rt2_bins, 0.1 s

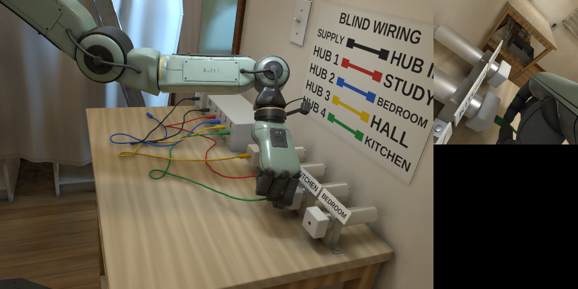R 501 -558 883, -5 8 -100, -51 -86 -5, 0, tips 23 45 128, 24 68 131, 8 54 76, -14 52 67. Base. Camera -58 -919 1315, 65 62 -44, 72 -68 11

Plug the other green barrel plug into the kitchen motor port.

0 131 127 128 128 128 128 255 128 128 128 128 128 128 128 128 128 128 128 128 128 128 128
